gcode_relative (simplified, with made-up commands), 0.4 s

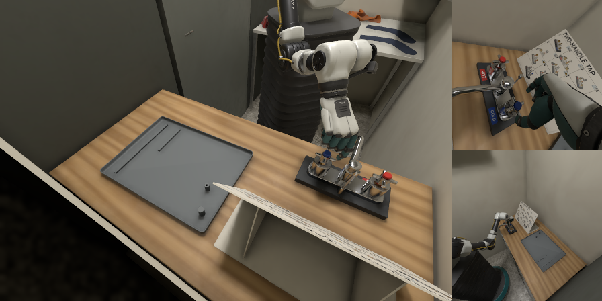R 593 -239 157, 0 0 -100, 100 -3 0, 40, tips 15 8 124, 15 84 125, 6 43 74, -10 41 64, -22 40 58. Base. Camera 893 -592 589, -64 12 -76, 23 97 -4

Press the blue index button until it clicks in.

G91 G1 X-18.8 Y7.9 Z20.1 A0.0 B0.0 C0.0 S39.7
M100 (ring) 0.0 -1.0 0.9
